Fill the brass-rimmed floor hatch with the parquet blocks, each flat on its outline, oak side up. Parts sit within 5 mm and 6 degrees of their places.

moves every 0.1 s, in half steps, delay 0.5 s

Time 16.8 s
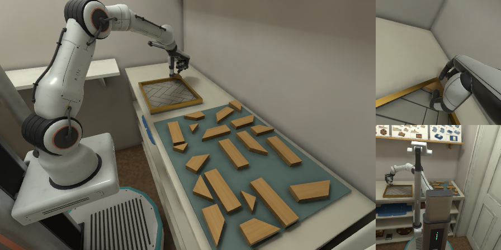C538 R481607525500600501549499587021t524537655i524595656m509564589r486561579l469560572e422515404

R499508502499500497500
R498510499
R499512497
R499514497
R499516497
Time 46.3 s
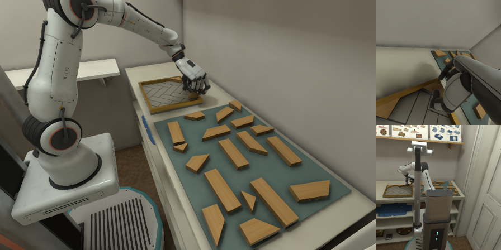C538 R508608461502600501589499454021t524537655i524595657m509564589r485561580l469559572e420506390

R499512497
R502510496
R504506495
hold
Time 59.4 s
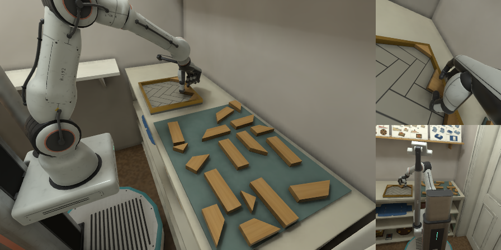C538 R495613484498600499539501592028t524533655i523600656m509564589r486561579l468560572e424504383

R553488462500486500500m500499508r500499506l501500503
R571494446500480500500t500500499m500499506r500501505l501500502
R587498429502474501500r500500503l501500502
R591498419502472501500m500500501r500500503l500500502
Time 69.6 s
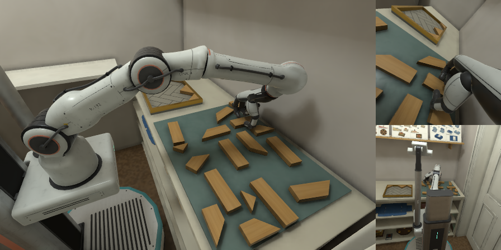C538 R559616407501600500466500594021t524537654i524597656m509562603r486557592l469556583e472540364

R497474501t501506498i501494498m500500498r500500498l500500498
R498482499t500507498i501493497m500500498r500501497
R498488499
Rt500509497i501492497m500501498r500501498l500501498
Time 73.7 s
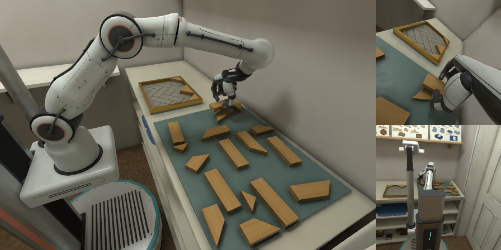C538 R534603431500600500454500589021t524537655i524596657m509564589r486561580l468559573e454522383

R429498596501472503500
R425498594501470503500
R419498593501470503500
R416498588501472503500
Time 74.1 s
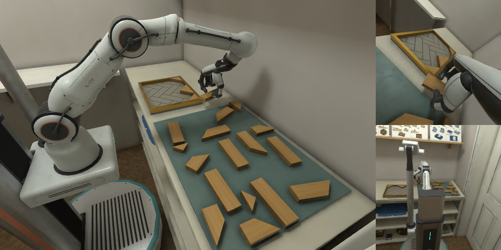C538 R520603457499600498432501574021t524537655i524596657m509564589r486561580l468559573e453526396

R419496576501474503500
R430498561501476503500
R445504546501482503500
R462512527502490501500
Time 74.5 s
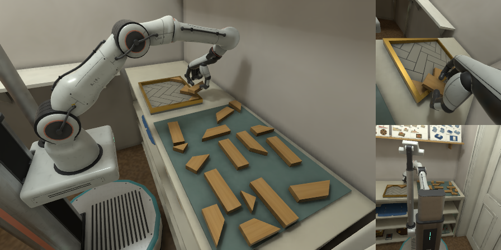C538 R504603478498600497418500557021t524537655i524596657m509564589r486561580l468559573e450530408

R482514512502496501500
R493510501
R501510498
R500506496502500501500
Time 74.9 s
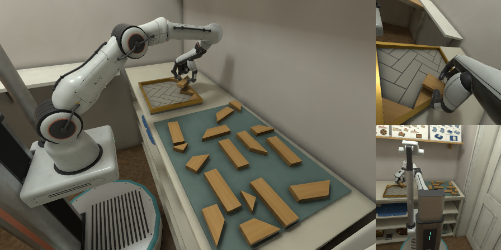C538 R490603492498600497409500542021t524537655i524596657m509564589r486561580l468559573e445534417

hold
R499498497
hold
hold
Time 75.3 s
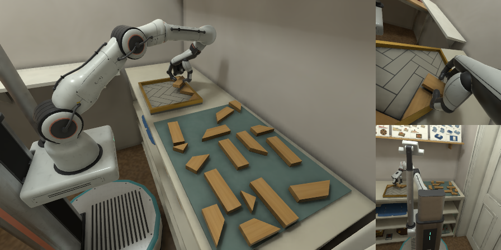C538 R486607495498600497408499539021t524537655i524596657m509564589r486561580l468559573e445534418

hold
R499496497
hold
R500496496
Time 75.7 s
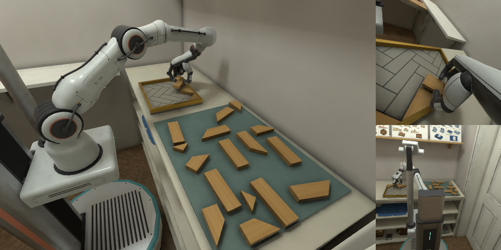C538 R486608495497600497408499539021t524537655i524596657m509564589r486561580l468559573e445534418

R500496496
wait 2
R498498499498498499500
R496500498497498501500
R496504498
R497508497
R496510498
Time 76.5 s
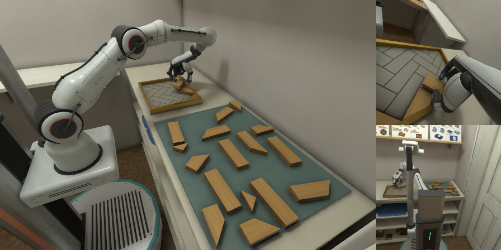C538 R486607495497600497408499539021t524537655i524596657m509564589r486561580l468559573e445534418

R499512497t500515494l501501499
R499516497
R499514497
R501510498
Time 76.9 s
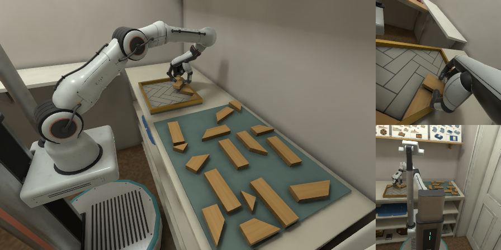C538 R486609495497600496408499538021t524537655i524596657m509564589r486561580l468559573e445535419

R503504497
R503500497
hold
R501498498
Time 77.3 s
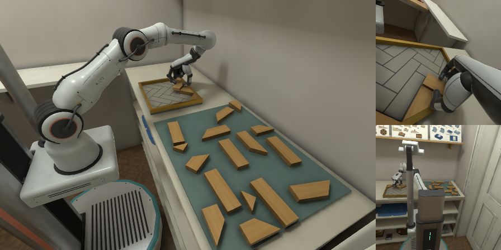C538 R486612495497600496408499538021t524538655i524596657m509564589r486561579l469560572e445536419

hold
hold
Rt500507497i501493497
Rt500499500i500499500
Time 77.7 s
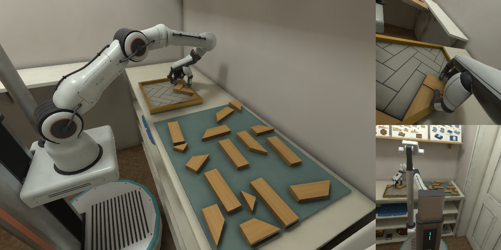C538 R486613495497600496408499539021t524538655i524596657m509564589r486561579l469560572e446537419

Ri500501500
Rt500498500i500502500
Rt500497500i500503500m500500501r500500501l500500501
Rt500497500i500503500m500499507r500500504l500499502
Rm500497510r500497508l501497507
Rm500498511r500495507l502497509
Rm500500508r500497507l501499505
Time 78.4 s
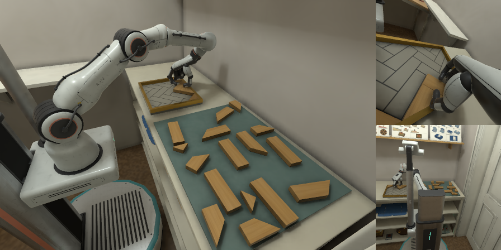C538 R487613495497600496408499538023t524537655i524597657m509564589r486561579l469560572e446537419

Rm500501506r500499506l500500504
R499494497
R499488497r500500503l500500502
R499482497l501499502
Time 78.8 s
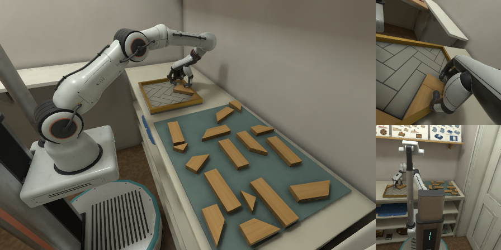C538 R487613495497600496408499538026t524534655i524600657m509561599r486558587l469557579e446537419

R499478497r500500501
R508476492498502499500
R521478481498506499500
R541484465500514500500
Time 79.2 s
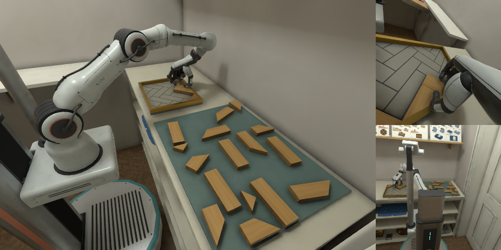C538 R487612495497600496408499538026t524534655i524600657m509562605r486557593l469557583e446537419

R561492448501522498500
R579496432501526498500
R590498417501530498500
R592498407501534498500
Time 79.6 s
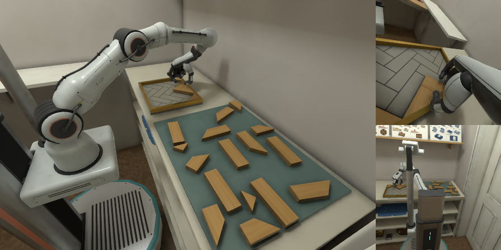C538 R489608494498600495408500540026t524534655i524600657m509562605r486557594l470556584e446536418

R586498406501534498500
R583498403500534496500
R582500396500534496500
R575498391500532496500
